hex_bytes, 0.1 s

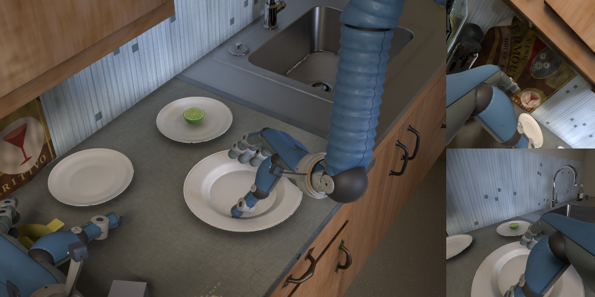R 11 892 942, -61 77 17, 3 -20 98, 127, tips 26 -1 198, 37 151 199, 7 152 200, -22 151 193. L -298 709 669, 18 31 93, 98 -2 -18, 154, tips 26 17 196, 37 -167 199, 7 -168 200, -22 -169 194. Camera 939, -2 65 76, 100 3 0

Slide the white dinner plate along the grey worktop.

77F8997C17DF7E883124F800800800800800800800800800800800800800800800800800800000800800800800800800800800800800800800
